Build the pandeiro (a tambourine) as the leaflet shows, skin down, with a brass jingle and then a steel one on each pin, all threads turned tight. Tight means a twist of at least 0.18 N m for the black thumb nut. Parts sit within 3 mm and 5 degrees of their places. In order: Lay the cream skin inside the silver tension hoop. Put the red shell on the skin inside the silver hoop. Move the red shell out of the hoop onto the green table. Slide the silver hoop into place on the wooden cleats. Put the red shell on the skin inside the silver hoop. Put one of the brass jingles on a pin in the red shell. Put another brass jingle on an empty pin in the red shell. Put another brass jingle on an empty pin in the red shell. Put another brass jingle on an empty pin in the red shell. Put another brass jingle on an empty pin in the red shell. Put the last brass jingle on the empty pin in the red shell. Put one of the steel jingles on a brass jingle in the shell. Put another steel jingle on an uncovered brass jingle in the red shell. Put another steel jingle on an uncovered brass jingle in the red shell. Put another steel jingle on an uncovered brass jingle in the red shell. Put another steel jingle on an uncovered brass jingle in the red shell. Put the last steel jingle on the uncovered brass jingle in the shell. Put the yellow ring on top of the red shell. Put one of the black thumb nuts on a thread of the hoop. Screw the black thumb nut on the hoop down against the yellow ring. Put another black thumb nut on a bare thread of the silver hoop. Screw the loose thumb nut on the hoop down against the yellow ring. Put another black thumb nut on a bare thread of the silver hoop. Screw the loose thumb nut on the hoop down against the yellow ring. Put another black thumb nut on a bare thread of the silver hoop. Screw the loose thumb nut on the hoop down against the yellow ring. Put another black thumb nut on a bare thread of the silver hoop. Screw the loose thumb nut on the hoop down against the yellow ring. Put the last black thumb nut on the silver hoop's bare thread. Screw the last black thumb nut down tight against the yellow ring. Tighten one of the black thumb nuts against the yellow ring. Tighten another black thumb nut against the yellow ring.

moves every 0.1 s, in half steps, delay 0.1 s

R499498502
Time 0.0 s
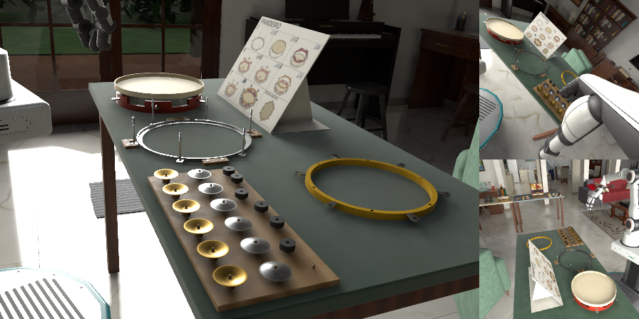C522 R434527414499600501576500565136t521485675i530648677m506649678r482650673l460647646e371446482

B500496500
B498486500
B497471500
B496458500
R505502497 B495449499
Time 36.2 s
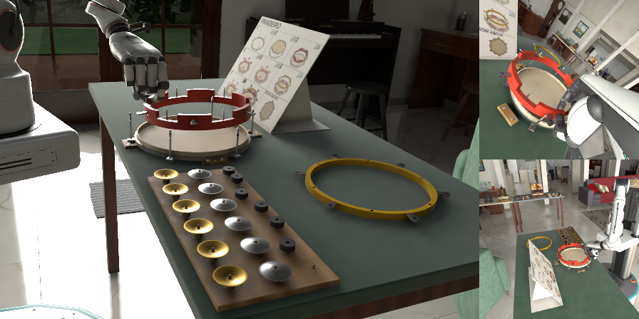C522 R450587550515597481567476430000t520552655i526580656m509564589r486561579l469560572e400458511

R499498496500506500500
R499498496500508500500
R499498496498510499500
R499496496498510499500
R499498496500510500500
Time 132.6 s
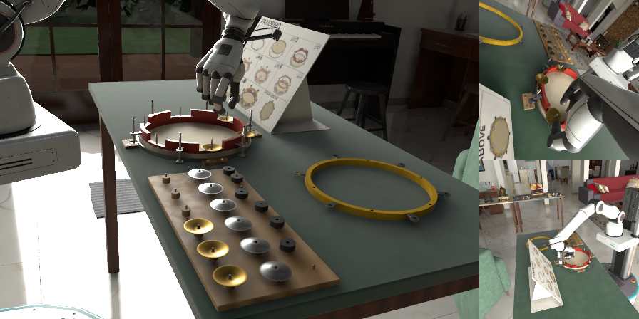C522 R498589561501600500464500407028t523532655i523601656m509562605r486557594l470555584e441487521

R495442423
R494462398499498502500
R494482385
R494494379497498501500
R494498379496496501500
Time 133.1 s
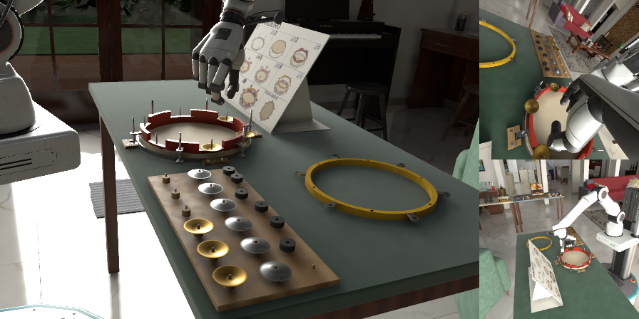C522 R497580534500600501466501406028t523532655i523601656m509562605r486557594l470555584e436467504

R494500377
R494500379497498501500
R494498379497496501500
R493498381
R494500379496498501500
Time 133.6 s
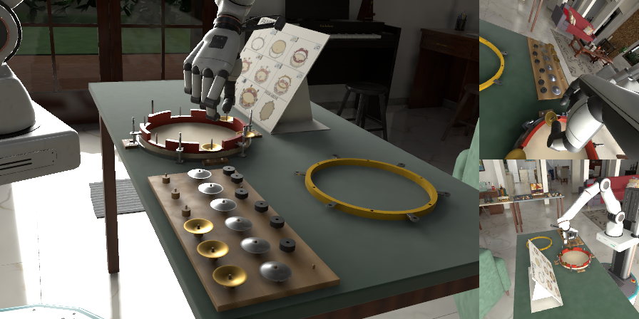C522 R495580501500600501469501405028t523532655i523601656m509562605r486557594l470555584e430456488

R493500381496496499500
R493498381498496499500
R492498378
R494500379496498501500
R494500377496496501500
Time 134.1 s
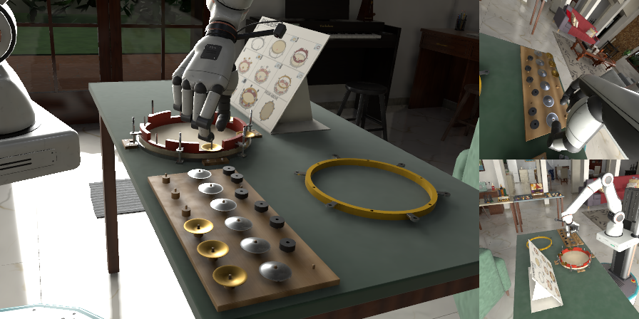C522 R493580469499600501473501404028t523532655i523601656m509562605r486557594l470555584e423449474

R494500379496496499500
R494498379
R492498378496498499500
R493500381
R494510391496498501500
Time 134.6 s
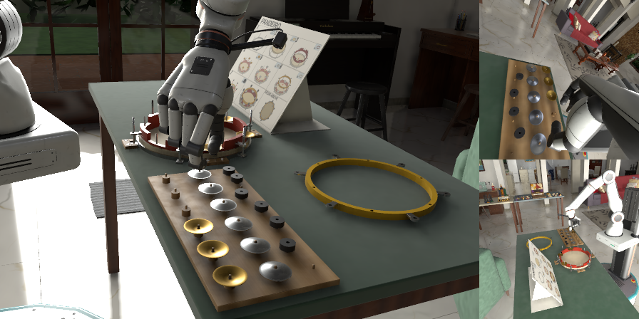C522 R492580436499600501475501403028t523532655i523601656m509562605r486557594l470555584e418447464

R494526406496498501500
R495540429
R497550455
R499550477
R499540491
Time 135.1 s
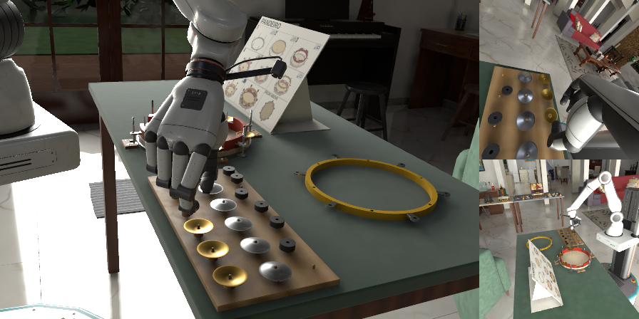C522 R491591419499600501476500403028t523532655i523601656m509562605r486557594l470555584e425449459

R499526497
R500510500
hold
hold
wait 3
R499500502
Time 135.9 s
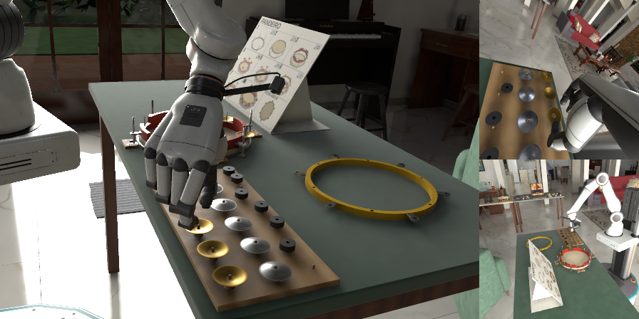C522 R491595419499600500476499403028t523532655i523601656m509562605r486557594l470555584e428451459

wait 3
R497506501
R497512501
R497518501501498498500
R497518501
R497516501
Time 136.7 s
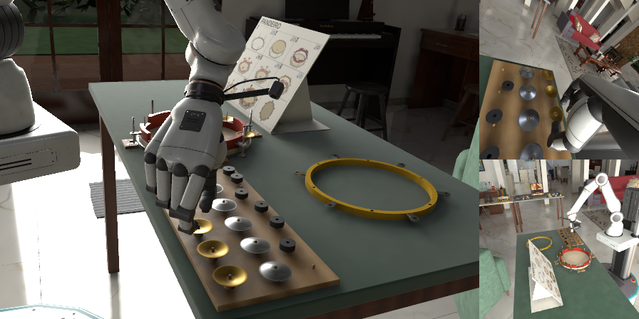C522 R490598419500600500477500403028t523532655i523601656m509562605r486557594l470555584e431452458

R500510500
hold
hold
R497498501
hold
hold
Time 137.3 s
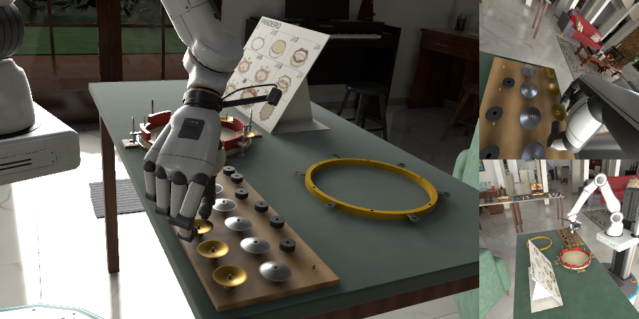C522 R490600419500600500477500403028t523532655i523601656m509562605r486557594l470555584e432452458

hold
Rt501508500i501495500
hold
Ri501495500
Rt500499500i500499500
Rt500500499i500497499m500500498r500500498l500501498
Rm500500495r500500496l501500496
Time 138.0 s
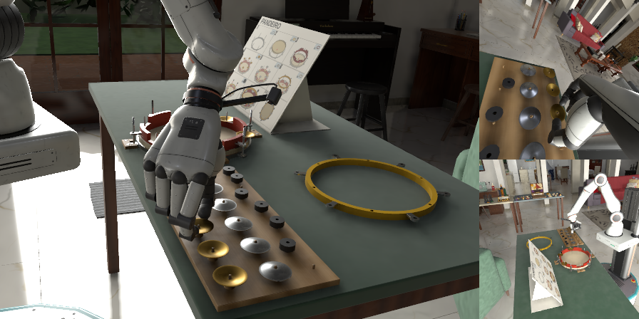C522 R490600419500600500477500403021t524537655i524597657m509562605r486557594l470555584e432452458

Rt500502499i500497499r500500496l501501496
Rm500500495r500500496l501501496
Rt500503500m500500496r500500496l501501497
Rm500500496r500501496l500501497
Rm500501496
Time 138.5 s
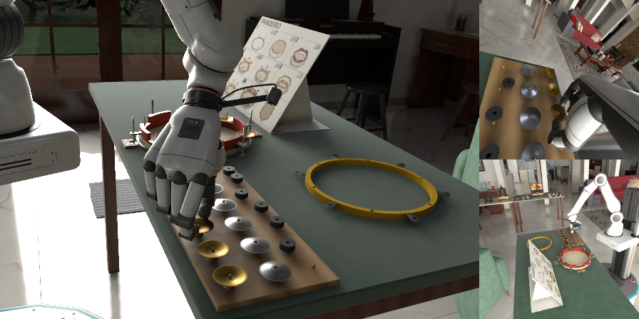C522 R490600419500600500477500403021t524537654i524596656m509562597r486557587l470557578e432452458

R500498500
R500494500r499502498l500501499
R500484500
R498470499
R496452505
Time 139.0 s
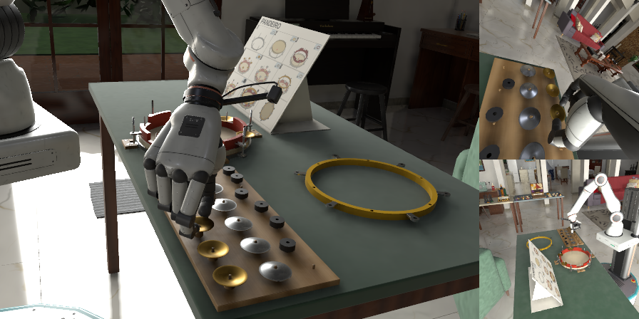C522 R491597419500600500477500403021t524537655i524596656m509563594r486559584l469558576e429451459

R495434515
R492430539499496502500
R488440574499494502500
R483462602500492500500
R480484617502490501500
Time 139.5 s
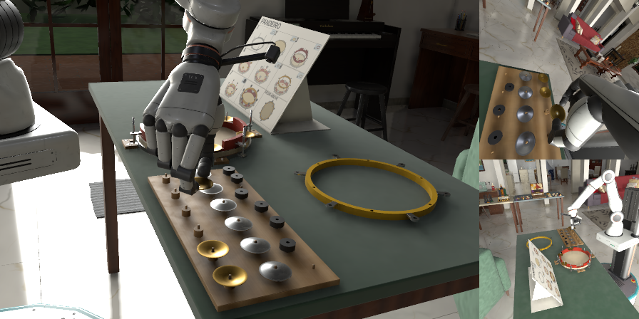C522 R489581431500600499480499402021t524537655i524596656m509563594r485559584l469558576e414445464

R478498619501488503500
R477502621504486501500
R477502621504486501500
R480502619504486501500
R480502619504486501500
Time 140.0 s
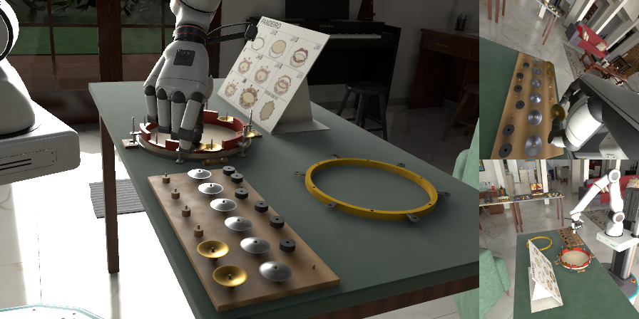C522 R483580463501600498492498400021t524537655i524596656m509563594r485559584l469558576e411445471

R477502621503484503500
R478500619503484503500
R480500617506484502500
R480502619506484502500
R479502621504484501500
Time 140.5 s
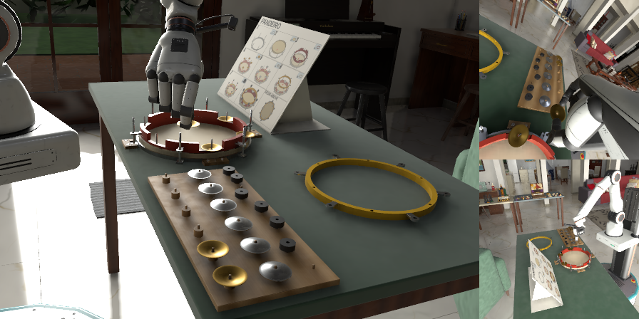C522 R478580496501600498507498400021t524537655i524596656m509563594r485559584l469558576e412447482

R479502621504484501500
R479500621504484501500
R480500619504484501500
R479500621504486501500
R478502619504488501500
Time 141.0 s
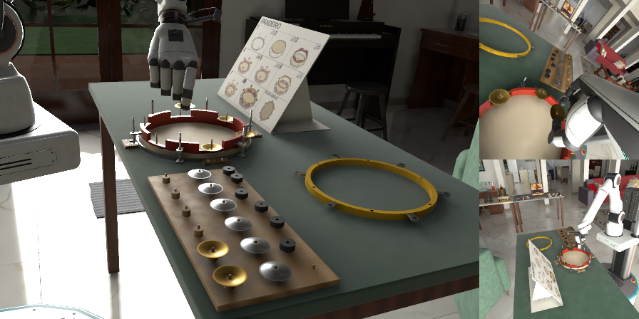C522 R472580529501600498521498402021t524537655i524596656m509563594r485559584l469558576e414453497

R478502617504488501500
R480504611504488501500
R482510603504490501500
R487522582504494501500
R490536560
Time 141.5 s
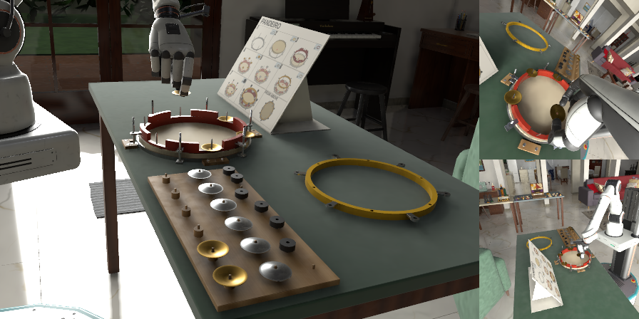C522 R467582560500600499530499405021t524537655i524596656m509563594r485559584l469558576e414463514

R494542534502498501500
R497538516
R501526504
hold
hold
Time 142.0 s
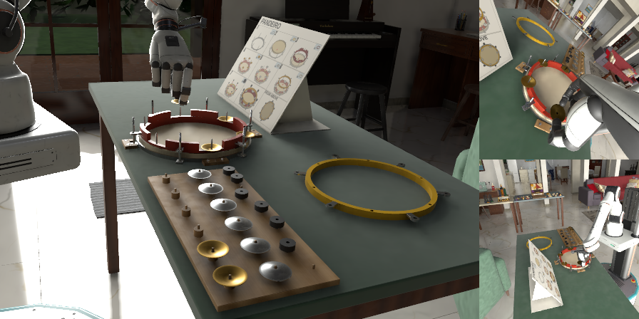C522 R466591567500600499531499405021t524537655i524596656m509563594r485559584l469558576e416468519

hold
hold
hold
R501498496
hold
hold
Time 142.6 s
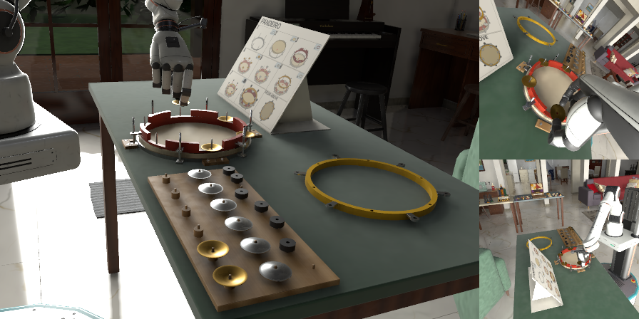C522 R466591567500600499531499405021t524537655i524596656m509563594r485559584l469558576e416468519

hold
R499500496
R500504494
R500506494
R499508496
R499508496
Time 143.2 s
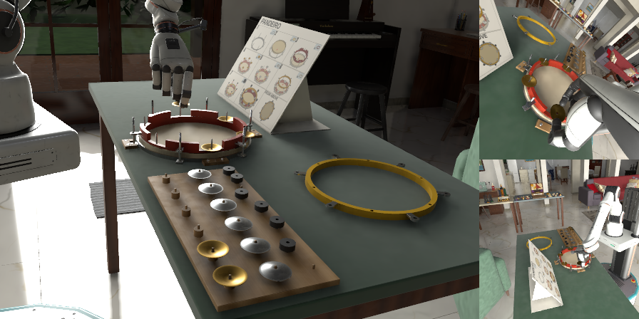C522 R466593566500600499531499405021t524537655i524596656m509563594r485559584l469558576e416468519

R499510497
R499510497
R499508497
R501508498
R501508498
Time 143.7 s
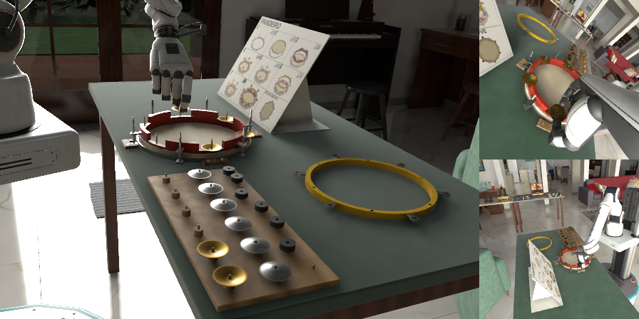C522 R466596566500600499531499405021t524537655i524596656m509563594r485559584l469558576e417470521

R501508498
R499508496
R499510496
R499510497
R501506498
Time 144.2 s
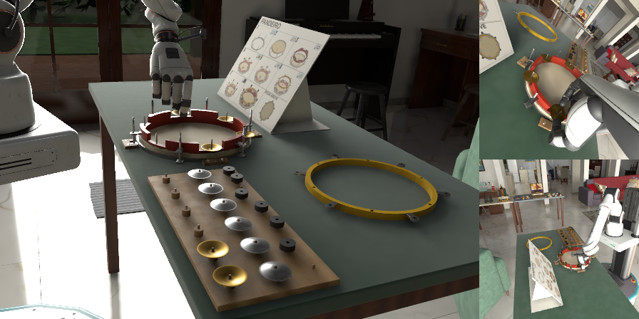C522 R466599566500600499531499405021t524537655i524596656m509563594r485559584l469558576e417471522

hold
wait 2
Rt500501500i500499500
Rt500499500i500499500
Ri500501500
Rt500498500i500502500
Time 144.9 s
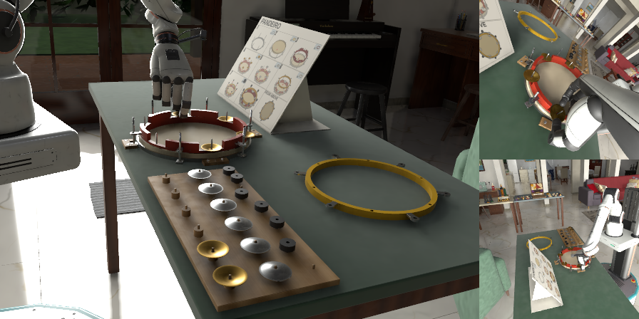C522 R466599566500600499531499405022t524537655i524596656m509563594r485559584l469558576e417471522

Rt500497500i500503500
Rt499496500i499504500m500500501r500500501l500500501
Rm500499506r500500503l500499502
Rm500499508r500501505
Rt500499500m500499508r500501505l502497505
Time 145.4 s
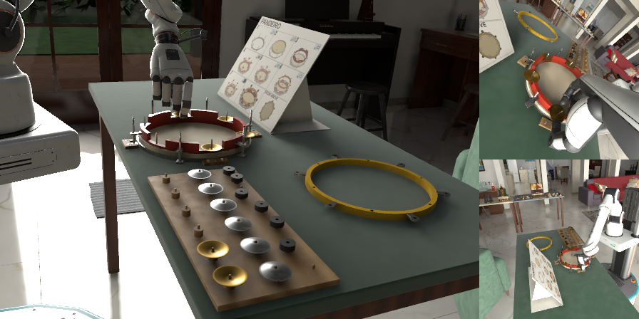C522 R466599566500600499531499405027t523533655i523601656m509562600r486559587l469557578e417471522

Rm500500505r500500503l501498504
Rm500500503r500500503l501498504
R499496497r500499502l500500503
R499486497m500500501r500499502
R499470497
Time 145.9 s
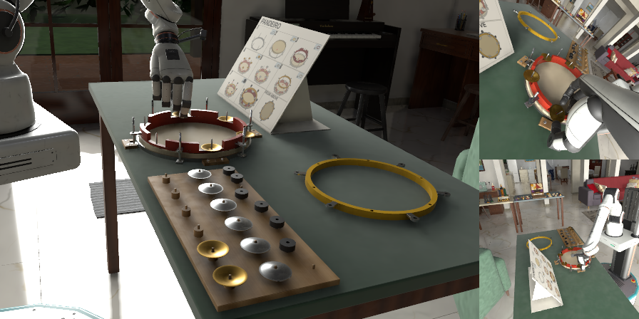C522 R466598566500600499531499405028t523532655i523601656m509562605r486559592l469555584e417470521

R501450490r500499501l501500501
R505430478r500499501
R510428453500504500500r500499501
R515444417500506500500r500499501
R522466389500508500500
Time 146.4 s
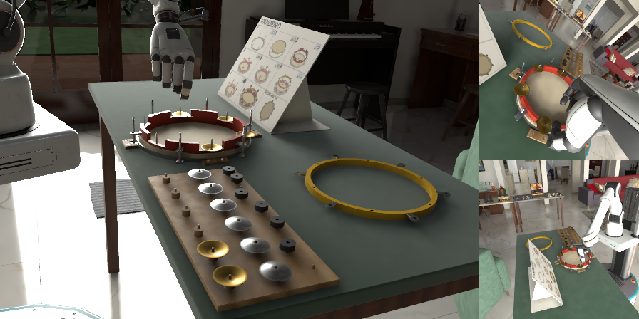C522 R468582556500600500529500404028t523532655i523601656m509562605r486557593l470555585e414460509

R523484377500510500500
R524496376498512499500
R524500376496514499500
R524500376496514499500
R524500376498514499500
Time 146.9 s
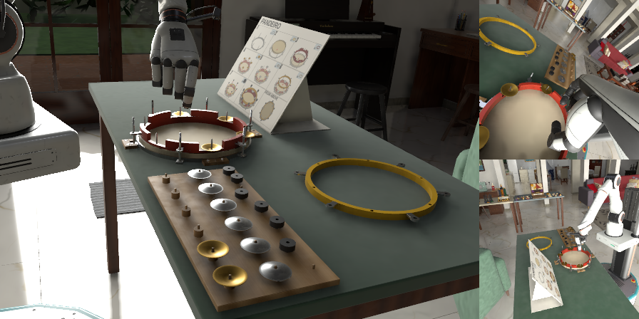C522 R474580523500600501518501402028t523532655i523601656m509562605r486557594l470555585e413450491

R524500376498514499500
R524498376496514499500
R523498377496516499500
R524500376496516499500
R524500376496516499500
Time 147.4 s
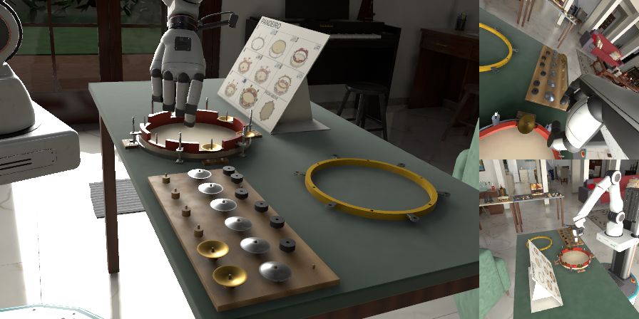C522 R481580489500600502505502400028t523532655i523601656m509562605r486557594l470555585e412446477

R524500376496516499500
R523500377496516499500
R524500376496516499500
R524500376496516499500
R524500376496514499500
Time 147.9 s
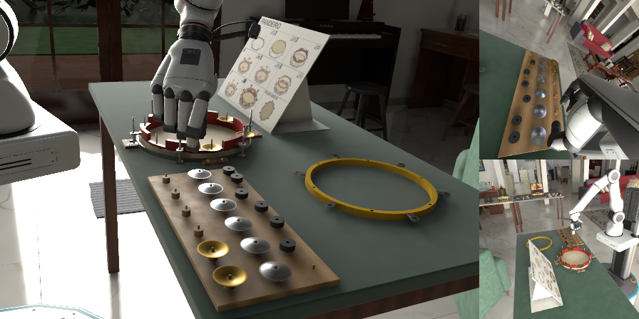C522 R487580455499600502490502401028t523532655i523601656m509562605r486557594l470555585e412445468

R523500377496514499500
R523498377494514498500
R525498378494512498500
R523500377496510499500
R523510386496510499500
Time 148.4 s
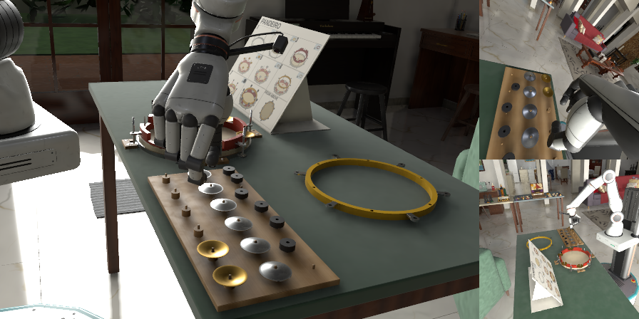C522 R494580421499600502479502402028t523532655i523601656m509562605r486557594l470555585e419447460

R519522399496508499500
R516538423494504498500
R509550450494502498500
R506552475496502499500
R504544489
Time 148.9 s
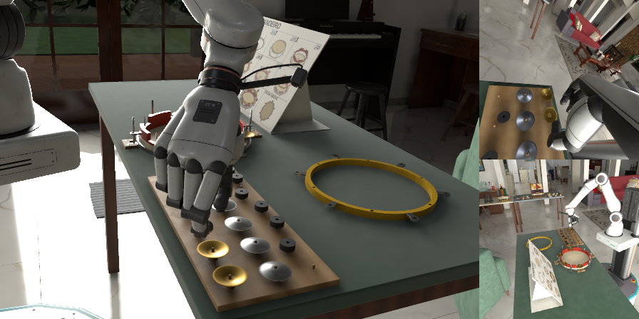C522 R497591403499600501475501403028t523532655i523601656m509562605r486557594l470555585e431452453

R501528496
hold
hold
R497498501
hold
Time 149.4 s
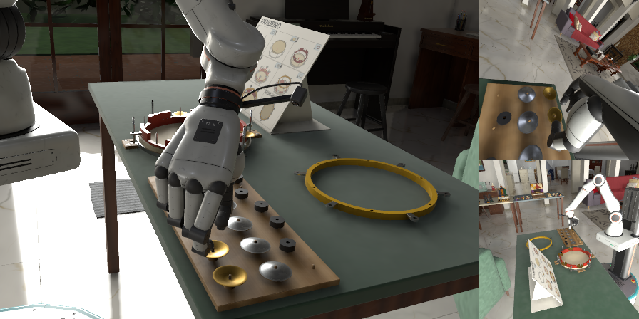C522 R497595402500600500474500403028t523532655i523601656m509562605r486557594l470555585e433454452

R499504502
R499510502
R497514501
R497518503497500501500
R499518504
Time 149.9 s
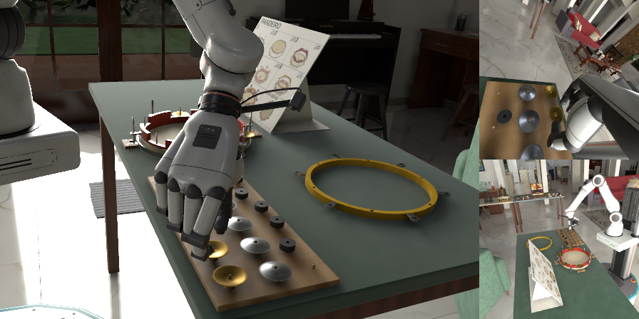C522 R497598403499600500474500403028t523532655i523601656m509562605r486557594l470555585e435455452

R499512502
R500506500
hold
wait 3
R497498501
R497498503
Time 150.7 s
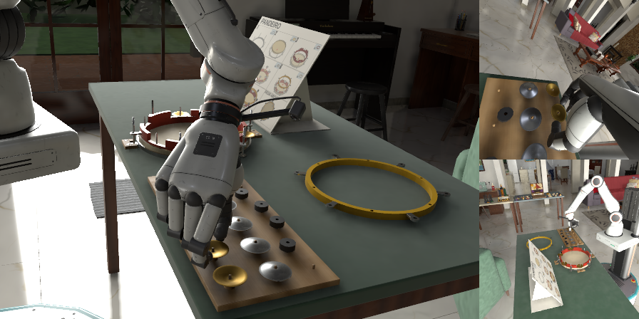C522 R497600403499600499474499403028t523532655i523601656m509562605r486557594l470555585e437456452

hold
hold
hold
Rt501507500i501495500
hold
Rt501506500i501495500
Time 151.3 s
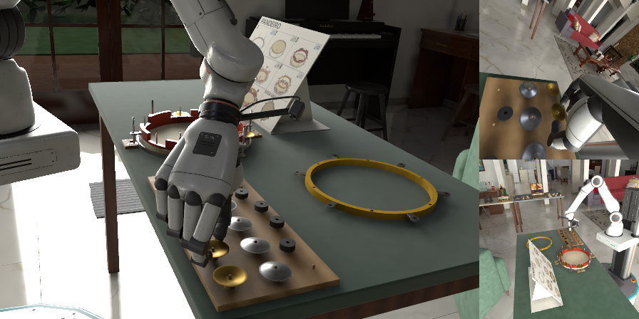C522 R497600403499600499474499403022t524537655i524598657m509562605r486557594l470555585e437456452

Rt500499500i500499500
R497500501t500501499i500498499m500500498r500500498l500501498
Ri500498499m500499495r500500496l501500496
Rt500502499i500497499r500500496l501500496
Rm500500495r500500496l501501496
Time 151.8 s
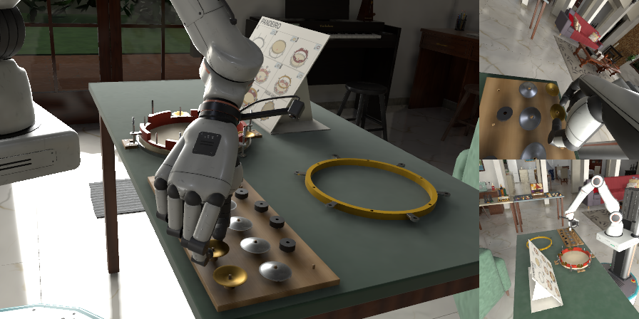C522 R497600403499600499474499403020t524538654i524597656m509561601r486557590l470555581e437456452

Rm500500496r500500496l500501496
Rt500502500m500500496r500501496
Rm500501497r500501497l500501497
R499498502m500501497r500502498
R499496502m500501498r500502498
